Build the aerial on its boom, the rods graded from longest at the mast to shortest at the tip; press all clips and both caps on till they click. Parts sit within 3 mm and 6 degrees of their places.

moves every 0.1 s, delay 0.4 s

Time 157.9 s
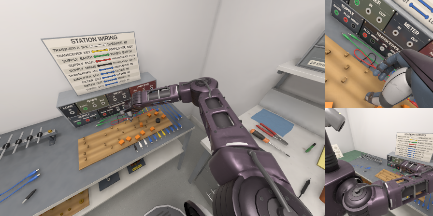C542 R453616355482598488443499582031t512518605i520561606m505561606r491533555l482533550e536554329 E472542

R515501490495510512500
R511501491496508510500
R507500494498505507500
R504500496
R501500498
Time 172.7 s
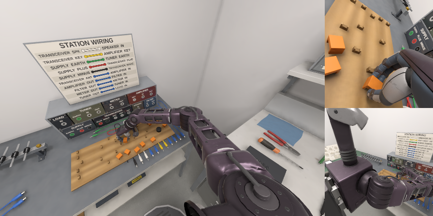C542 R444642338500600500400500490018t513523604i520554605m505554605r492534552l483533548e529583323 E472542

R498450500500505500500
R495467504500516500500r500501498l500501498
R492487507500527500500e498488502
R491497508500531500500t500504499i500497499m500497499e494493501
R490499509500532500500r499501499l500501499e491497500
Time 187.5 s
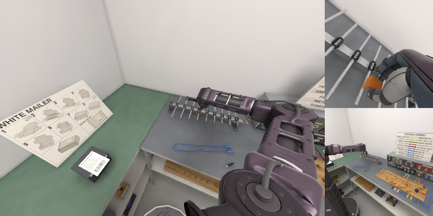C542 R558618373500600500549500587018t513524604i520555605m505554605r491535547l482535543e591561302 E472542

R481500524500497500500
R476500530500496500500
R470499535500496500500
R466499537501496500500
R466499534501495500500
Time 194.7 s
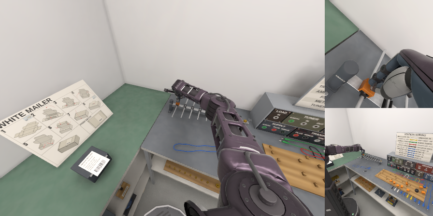C542 R529623405501600499536500593000t512535604i520540605m505541605r492535548l482534543e553571323 E472542

R510501485501471484500t500482501i500520501m500518501l500499503
R509500485503473486500t500489500i500515499m499510500l500500502
R508500486503477488500i499506498l500500501
R506500488503481490500r500500501
R505500490503484492500l500500502
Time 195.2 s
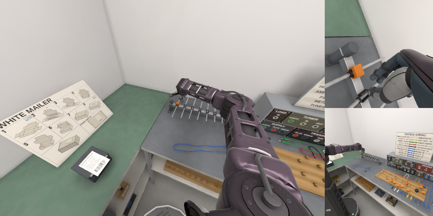C542 R535618398528596504488500599020t512523605i521554607m506557606r492534553l482533547e565566321 E472542

R504500492503488494500
R503500494503491496500
R501499496502495498500
hold
hold
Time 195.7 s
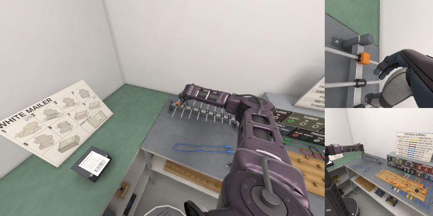C542 R539618393541588523452500588035t512516605i520563605m505563605r492534555l482533549e576565315 E472542

hold
B499499500
B495496498
B490493496
R502499498500500500500 B484489494
B479485493
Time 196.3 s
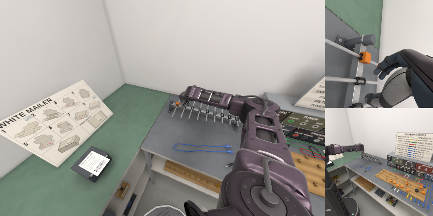C542 R540618392542587527447500584035t512516605i520563605m505563605r492534555l482533550e579564313 E472542

B474481491
B469478489
B464475488
B460473487
B457470485
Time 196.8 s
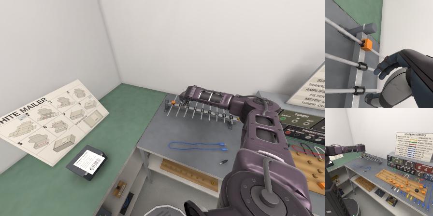C542 R540618392542587527447500585035t512516605i520563605m505563605r492534555l482533550e579564312 E472542

B454468484
B450465483
B446463482
B445463481
B444462480
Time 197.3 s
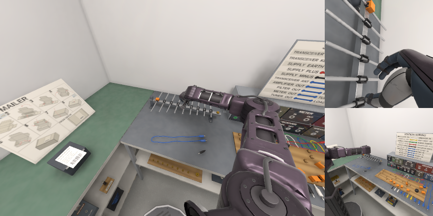C542 R540618392542587527447500585035t512516605i520563605m505563605r492534555l482533550e579564313 E472542

B442460480
B440459480
B441459479
R500499498 B441459479
B442460480
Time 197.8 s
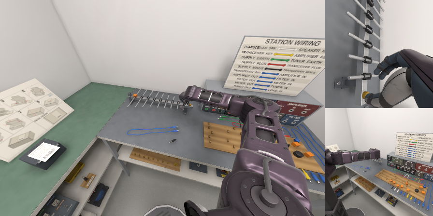C542 R540618392542587527447500585035t512516605i520563605m505563605r492534555l482533550e578564313 E472542

B443461481
B445462481
B447463481
B450466483
B453468484
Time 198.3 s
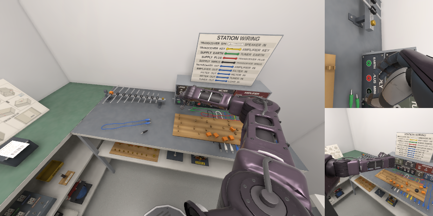C542 R540618392542587527447500585035t512516605i520563605m505563605r492534555l482533550e578564313 E472542

B457470485
B461473486
B465475488
B470479490
B474482491
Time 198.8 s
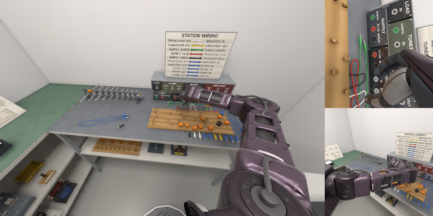C542 R539618392542587527447500585035t512516605i520563605m505563605r492534555l482533550e578564313 E472542

B479485493
B485489495
B490493496
B495497498
hold
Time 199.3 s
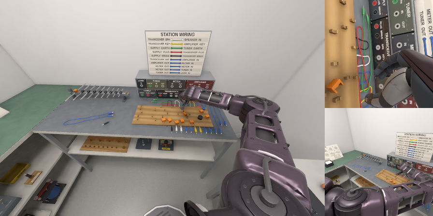C542 R539618392542587527447500585035t512516605i520563605m505563605r492534555l482533550e578564313 E472542

hold
hold
hold
hold
hold
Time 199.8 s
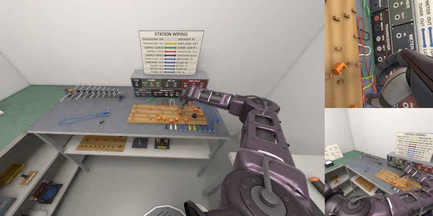C542 R539618392542587527447500585035t512516605i520563605m505563605r492534555l482533550e578564313 E472542

hold
R493502504500499500500
R487507509
R485517510500498500500
R487525508
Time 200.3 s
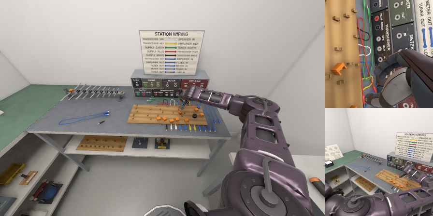C542 R540618392542587527447500585035t512516605i520563605m505563605r492534555l482533550e578564313 E472542

R492528505
R496527502
R498522500
R498516499501499500500
R499508499
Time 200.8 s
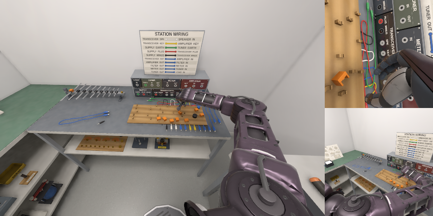C542 R534625396541587527445500583035t512516605i520563605m505563605r492534555l482533550e572568316 E472542

hold
hold
hold
hold
R499503499500501500500
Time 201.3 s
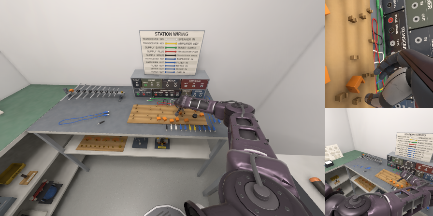C542 R533635397541587528444500583035t512516605i520563605m505563605r492534555l482533550e569573317 E472542

R499507498500502500500
R499510498
R499510499
R500511499
R500510499
R499508499
R499506499t500506500i500496500m500495500
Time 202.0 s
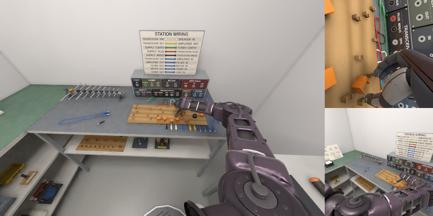C542 R533639397542587528446500584035t512516605i520563605m505563605r492534555l482533550e567575318 E472542

R500504499
R500503499t500506500i500496500m500494500
Rt500505500i500496500m500494500
Rt500502500i500496500m500497500
Rt500500499i500496500m500500499
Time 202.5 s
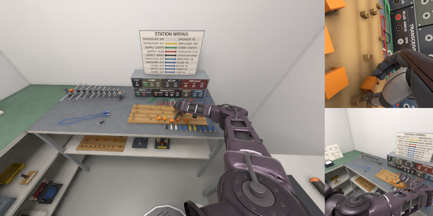C542 R533644397542587527446500584030t512518605i520561605m505561606r492534555l482533550e566577318 E472542

Rt501504499i501500500m500497499
Rt501510498i500499500m500495499r500500499l501500499
Rt501514497i499497499m500493498r500500497l501500498
R499498499t501514497i499495499
R499490499i499494498m500492497l500500498
R499481499500501500500r500500498l500500498
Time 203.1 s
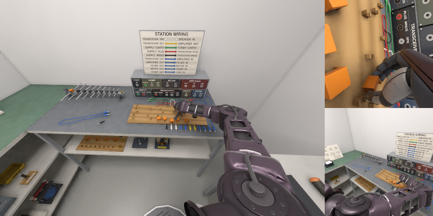C542 R533644397542587528446499584024t512521605i520557605m505557605r492534555l482533550e565578318 E472542

R498475500498504504500r500500498e503485504
R494474501495509509500r500500498l500501498e500486504
R491481503492515514500e494494504
R489491505491519519500i500495499r500500498l500501498e489500505
R487496505492522523500e488501506
